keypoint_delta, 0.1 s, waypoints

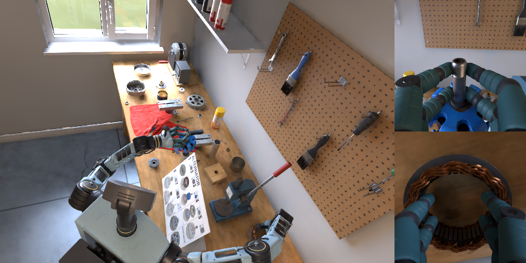R 595 1226 466, 0 100 0, -9 0 100, 60, tips 17 -41 138, 19 35 138, -19 34 139, -19 -40 138. L 115 876 784, 91 1 41, 41 0 -91, 8, tips 18 11 130, 19 -13 131, -19 -14 131, -19 12 130. Base. Camera 1281, 14 72 68, 98 -19 0

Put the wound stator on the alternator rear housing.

R495468498504501449495500553t507445474i500569464m500569464r500437465 L495496499497498506504498491t500478488i500535477m500536477r500467478 B500500500
